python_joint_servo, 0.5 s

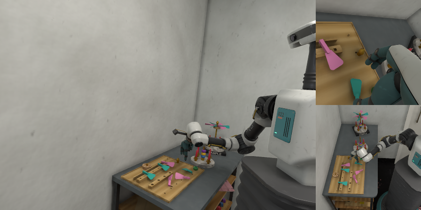R joints -12 43 119 4 -108 97, 310 -482 115, 0 -1 -100, 5 -100 1, 70, tips 15 4 124, 24 89 126, 7 89 125, -10 40 66, -21 39 60. Torso joints 457. Base. Camera 514 615 545, -1 -99 -12, -100 0 9
arm.servo_j([-0.212, 0.743, 2.078, 0.069, -1.880, 1.701])
arm.gripper.move(0.070)
arm.move_thumb(0.015, 0.004, 0.124)
arm.move_index(0.024, 0.089, 0.126)
arm.move_middle(0.007, 0.089, 0.125)
arm.move_ring(-0.010, 0.040, 0.066)
arm.move_little(-0.021, 0.039, 0.060)
torso.move(0.457)
base.move(0.000, 0.000, 0.000)

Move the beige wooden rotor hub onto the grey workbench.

arm.servo_j([-0.211, 0.741, 2.080, 0.066, -1.882, 1.699])
arm.gripper.move(0.069)
arm.move_index(0.024, 0.089, 0.125)
arm.move_ring(-0.010, 0.040, 0.065)
base.move(-0.006, -0.016, 0.192)
